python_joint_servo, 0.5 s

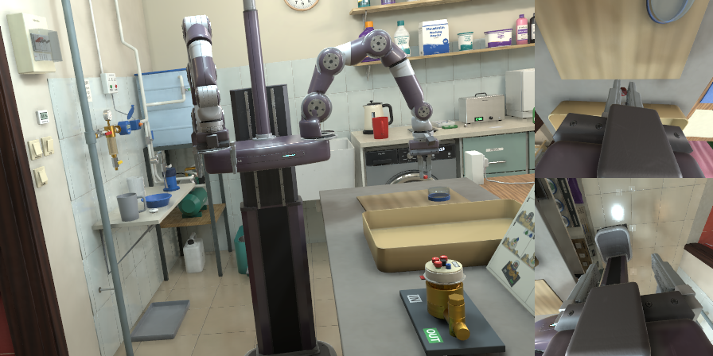R joints -7 -8 32 123 0 33 7, 310 -159 1133, 0 0 -100, 0 -100 0, 94. L joints 83 22 41 94 -2 22 85, 104 543 1001, -1 1 -100, 24 97 0, 14. Torso joints 851. Base. Camera 1798 -42 1394, -98 2 -20, 4 99 -11
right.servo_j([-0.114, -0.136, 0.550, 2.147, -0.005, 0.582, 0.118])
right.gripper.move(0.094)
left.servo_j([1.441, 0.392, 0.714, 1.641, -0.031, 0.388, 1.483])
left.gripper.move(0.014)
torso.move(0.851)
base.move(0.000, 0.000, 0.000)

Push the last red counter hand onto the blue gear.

right.servo_j([-0.115, -0.137, 0.550, 2.147, -0.002, 0.582, 0.117])
left.servo_j([1.189, 0.314, 0.711, 1.710, 0.015, 0.406, 1.283])
left.gripper.move(0.007)
